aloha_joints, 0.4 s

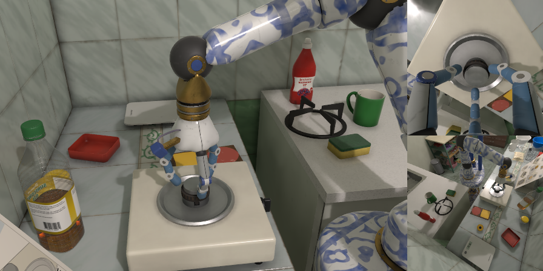R joints 3 31 65 98 -29 70 85, 371 316 105, -1 1 -100, 97 -26 -1, 57, tips 0 -36 146, 32 18 147, -32 19 147. Torso joints 504. Camera -135 630 552, 72 -48 -50, -56 -83 -1
[0.047, 0.539, 1.140, 1.716, -0.510, 1.223, 1.477, 0.40, 0.000, -0.036, 0.146, 0.032, 0.018, 0.147, -0.032, 0.019, 0.147, 0.504]

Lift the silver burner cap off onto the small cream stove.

[0.045, 0.542, 1.135, 1.725, -0.514, 1.210, 1.480, 0.20, 0.000, -0.024, 0.144, 0.018, 0.010, 0.143, -0.018, 0.010, 0.143, 0.504]
